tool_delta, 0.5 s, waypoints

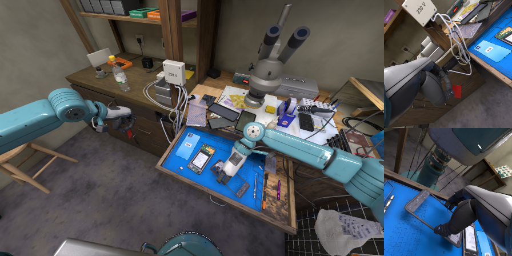R 151 536 203, 0 100 -1, -75 -1 -67, 57, tips 15 6 125, 21 77 125, 5 80 125. L -264 409 355, -1 100 0, -42 0 -91, 0, tips 17 -40 106, 19 -51 109, 7 -45 63. Base. Camera 585, 0 75 66, 100 0 0

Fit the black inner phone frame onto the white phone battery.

R431494496500500564485t501514499i500490498m500496499 L500500500t503485494i506520476m500500500 B500500500
